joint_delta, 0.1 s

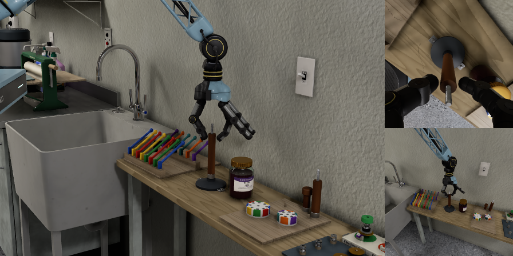R joints -25 49 -16 94 17 40 20, 761 163 175, 1 -2 -100, 95 -33 2, 29, tips 0 -28 176, 30 122 159, 0 25 178, -30 122 159. Torso joints 603. Camera 579 -1423 612, 7 96 -25, 100 -7 1

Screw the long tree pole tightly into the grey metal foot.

R548493567499430493295501t500501500i500504496m500500500r500504496
